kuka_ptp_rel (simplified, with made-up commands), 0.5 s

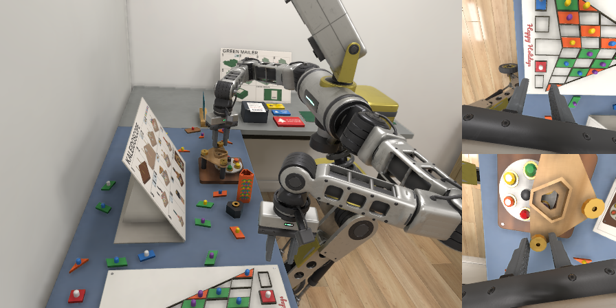R joints 74 58 -83 126 -101 90 135, 346 -204 87, 0 0 -100, 92 39 0, 32. L joints 106 102 -101 126 -90 96 -77, 280 416 152, 0 0 -100, 98 -21 0, 35. Torso joints 372. Base. Camera 489 899 675, -15 -86 -49, -99 12 9

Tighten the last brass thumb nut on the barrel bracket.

R: PTP_REL {A1 2.42, A2 0.48, A3 -2.60, A4 0.16, A5 0.69, A6 -1.48, A7 -57.50}
L: PTP_REL {A1 0.08, A2 -0.02, A3 0.10, A4 0.00, A5 0.10, A6 0.15, A7 0.02}
